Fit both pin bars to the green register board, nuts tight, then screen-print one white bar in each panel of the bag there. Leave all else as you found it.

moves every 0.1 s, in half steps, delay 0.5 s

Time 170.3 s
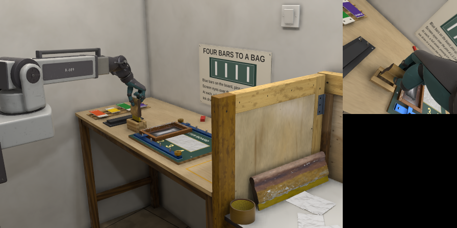C517 R451626715490599493582512556011t515534622i524559622m507559623r492528565l483531557e423570679

R501532498
R503538499
R503532499
R503520499
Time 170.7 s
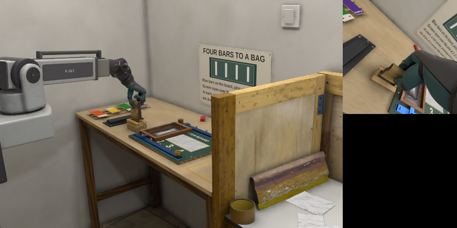C517 R452629715490599493582513556011t515534622i524559622m507559623r492528565l483531557e424573679

R501506498
hold
hold
R503506499t502512496i499496499m499494498
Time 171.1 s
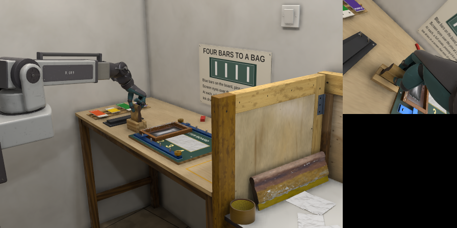C517 R452635715490599493582513556011t515534622i524559622m507559623r492528565l483531557e424579679

Rt501504499i500499500m500498499r500500499
R503506499t500499500i500501500m500501500r500499500
Rr499500500
Ri500501500m500501500r500500499
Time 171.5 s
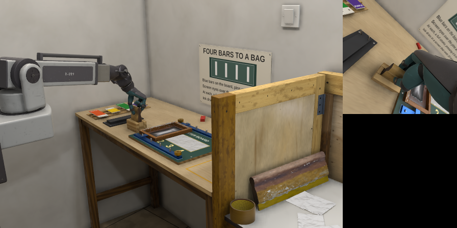C517 R451637715490599493582512556010t515534622i524559622m507559623r492528565l483531557e424579679

Rt500499500i500501500m500501500r500501500
Rt500497500i500503501m500503500
Rt500493500i500508501m500507500r500500503l500500503
Rt500492500i500511501m500510500r499501507l499500505
Rt500491500i500511500m500511500r499501506l499501509
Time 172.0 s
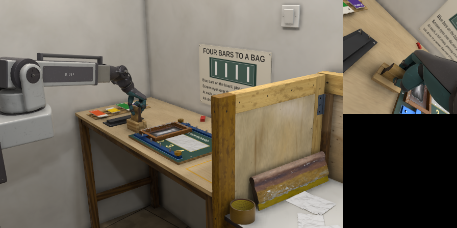C517 R451637715490599493582512556014t515532622i524560622m507561623r492528565l483531557e424580679

Rt500493500i499509500m500509500l500500505
R503484499t500502500i499498499m500498500r500502506l500501505
R503448499t500505500r500501503
R510430492500506500500r500501503
R523438479500520500500r500501502l500501504
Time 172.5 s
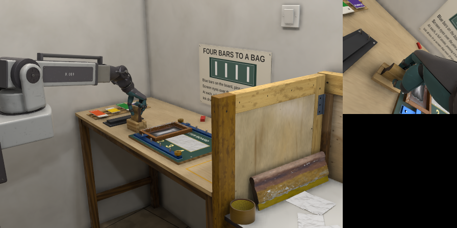C517 R451637715490599493582512556026t515526622i524567624m507567623r492529568l483531559e424580679

R543464463499540502500
R566494445498560503500l500500503
R578520434500574504500
R584534428501580503500l500500501
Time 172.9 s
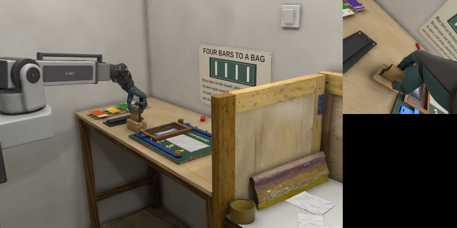C517 R452633715490599493582512556032t515524622i523571623m507571623r492531575l482532566e424576679

R585540426499582502500
R585542426499580502500
R582544427499580502500
R582544427501582503500
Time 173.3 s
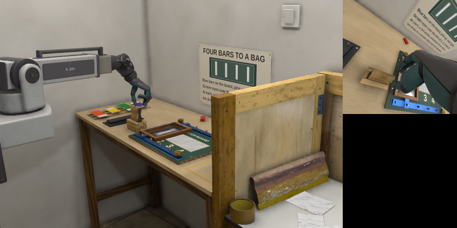C517 R460624708487599496594514531028t515526622i523569623m507569623r492532578l482532570e428569677

R577544431501578503500
R571548436499572502500
R555554452499556502500
R532562473499528502500
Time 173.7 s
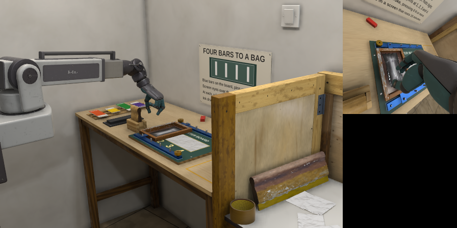C517 R479633691484599507593517468028t515526622i523569623m507569623r492532578l482532570e446577674

R511554490
R504530498498500499500
hold
hold
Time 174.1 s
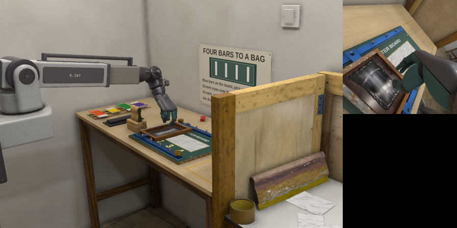C517 R493641679488598515566519428028t515526622i523569623m507569623r492532578l482532570e460582673

hold
hold
hold
R499504502t500503500i500499500m500498500
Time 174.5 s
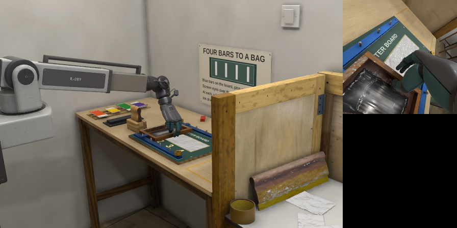C517 R497651676489598516557519420028t515526622i523569623m507569623r492532578l482532570e466591672

R499506502t500506500i500496500m500495500
hold
Rt500506500i500496500m500495500
Rt500505500i500496500m500495500
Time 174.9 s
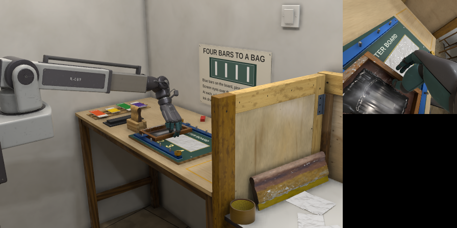C517 R497651676489598515557519420028t515526622i523569623m507569623r492532578l482532570e466591672

Rt500505500i500496500m500495500
Rt500500499i500495500m500495500
Ri500495499m499500499
Ri500495499
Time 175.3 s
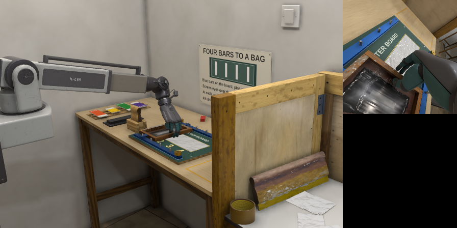C517 R497652676489598515557519420019t515531622i523566623m507564623r492532578l482532570e466592672

Rt501507498i500498499m499496498
Rt502516495i499495499m500491497r500499496l501500498
Rt503523491i498491497m500487495l502499496
Rt503523490i498489497m499487495r500499496
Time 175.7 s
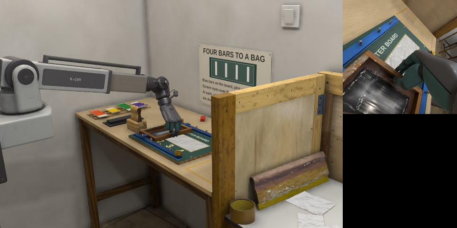C517 R497652676489598515557519420013t515533623i523561623m507561624r492532578l482532570e466592672

Rr500499496l502499496
Rr500499496l501499496
Rr500499496l501499496
Rr500499496l501499496
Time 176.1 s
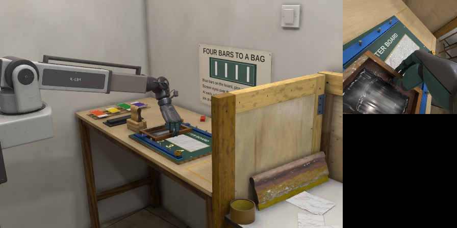C517 R497652676489598515557519420011t515534622i524560622m506560623r492532577l482532570e466592672

Rr500499496l501500497
hold
R502492501505500503500r500499496l500500498
R502482501508500505500
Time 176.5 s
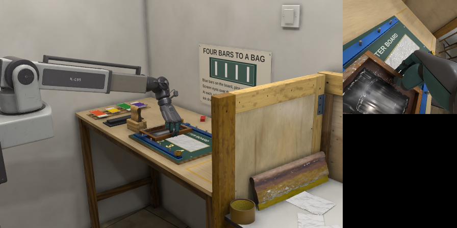C517 R497652676489598515557518420010t515535622i523559622m505559623r492530572l483531563e466592672

R502468501507500504500t503522490r500500496l500501498
R502464501
R503476499
R503490499502502501500t502523490i499491497r500500497
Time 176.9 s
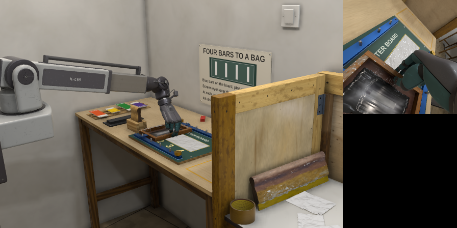C517 R497652676489598515557519420010t515535622i523559622m505559623r492529569l484530560e466592672

hold
R501498498
R504500493
R522502469500496500500
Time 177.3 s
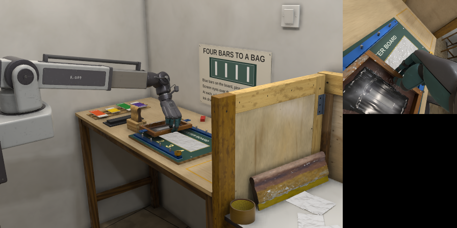C517 R497646676487597519556523421010t515534622i523559622m505558623r492529565l483531557e467587671

R542504441500494500500
R552504426498494499500
R549502427499496497500
R531500456
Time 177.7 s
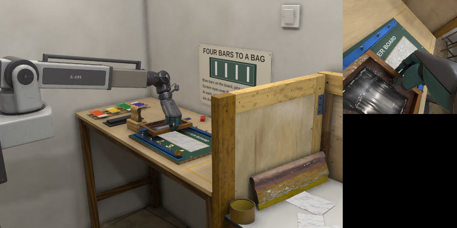C517 R497645676487597519556523420010t515534622i524559622m505558623r492529564l483531557e467585671

R514500483
hold
hold
hold
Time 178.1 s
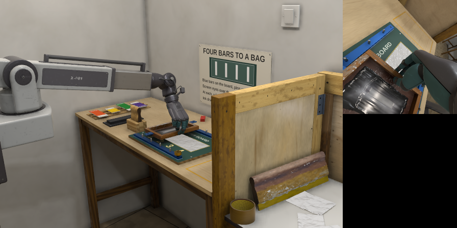C517 R505646664487597518559523422010t515534622i524559622m505558623r492529564l483531557e472586662

hold
R499506502499498502500
R499512502500496504500
R500516500
R500516500
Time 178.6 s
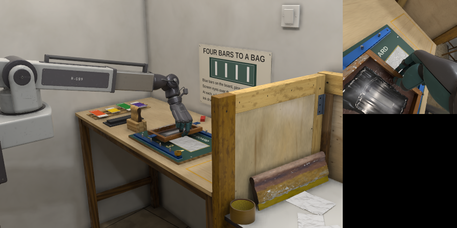C517 R508646660487598518559522423010t515534622i524559622m505558623r492529564l483531557e475587657

R500516500
R501516498
R501510498
hold
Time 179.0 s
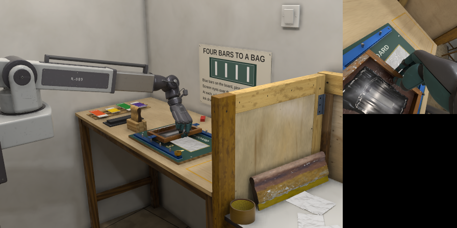C517 R508648661486597518560523423010t515534622i524559622m505558623r492529564l483531557e475588657

hold
R502498501t500518493i499493498m500491495
Rt500506498i500498499m500497498r500500499
Rt500499500i500501500m500501500r500500501
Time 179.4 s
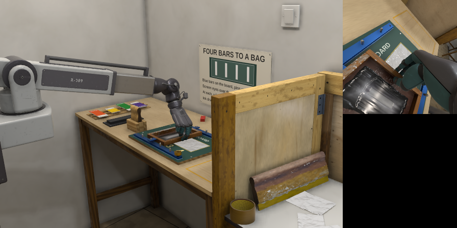C517 R508652660485597518560523423010t515534622i524559622m505558623r492529564l483531557e476591657

Rr499500500
Rt500499500i500501500m500501500r500500499
Rr500500499
Rt500497500i500503500m500503500
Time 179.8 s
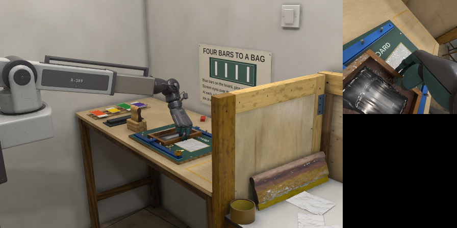C517 R508652661485597518560523423010t515534622i524560622m505559623r492529564l483531557e476591657

Rt500493499i500507500m500508500r500500503l500500503
Ri500509501r499501507l500500505
R500492500t500499500i500504501m501502500r499501505l499501510
R494466506498496499500t500499500i500504500m501502500r499502509l500500506
R481442519498488499500t500496500i500506500m501505500
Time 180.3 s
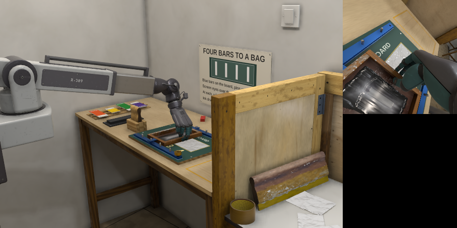C517 R508652661485597518560523424015t515532622i524562622m505561623r493529564l483531557e476591657

R456444543498466496500t500492500i500509500m500509500l500501502
R434456567498446492500r500501503l500501505
R420464577499438490500i500502500l500501505
R415464581499436490500
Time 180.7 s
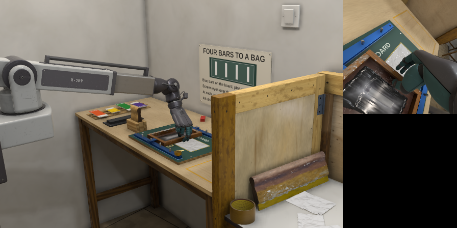C517 R508651661485597518560523424028t515526622i524570623m506568623r492529570l482531562e476590657

R417464582498436492500i500498500
R418466580498436492500
R416466579498436492500
R414466583498436492500
